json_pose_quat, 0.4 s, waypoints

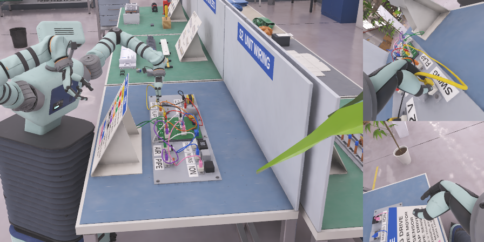R 493 -268 1125, 71 38 -60, 0 -85 -53, 17, tips 13 19 104, 13 60 105, 6 36 62. L 398 409 841, 0 -1 -100, -51 86 -1, 5, tips 13 -27 104, 13 -51 106, 6 -37 55. Base. Camera 1404 -1397 1660, -40 82 -42, 90 43 -2
{"right": {"position": [0.493, -0.268, 1.125], "rotation": [0.257, -0.887, 0.107, -0.369], "gripper": 0.017, "thumb": [0.013, 0.019, 0.104], "index": [0.013, 0.060, 0.105], "middle": [0.006, 0.036, 0.062]}, "left": {"position": [0.398, 0.409, 0.841], "rotation": [0.001, 0.264, -0.965, 0.003], "gripper": 0.005, "thumb": [0.013, -0.027, 0.104], "index": [0.013, -0.051, 0.106], "middle": [0.006, -0.037, 0.055]}, "base": [0.000, 0.000, 0.000]}

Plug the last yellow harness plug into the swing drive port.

{"right": {"thumb": [0.013, 0.018, 0.104], "middle": [0.006, 0.037, 0.061]}, "left": {"position": [0.399, 0.409, 0.846], "rotation": [0.000, 0.264, -0.965, 0.002], "gripper": 0.000, "thumb": [0.013, -0.034, 0.102], "index": [0.014, -0.043, 0.104], "middle": [0.006, -0.038, 0.056]}}
